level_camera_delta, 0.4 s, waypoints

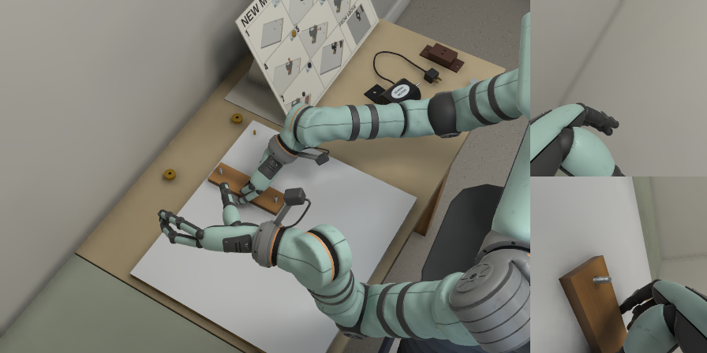R -33 1309 899, -43 86 27, -52 1 -85, 41, tips 12 3 104, 12 77 105, 5 36 62. L -102 919 606, -52 16 84, 85 1 53, 81, tips 13 10 103, 18 -89 104, 3 -89 105. Base. Camera 1336, 0 82 58, 100 0 0

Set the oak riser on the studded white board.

R505492497500500500518t500489499i501515498m500500501 L500500500500500500500 B500500500
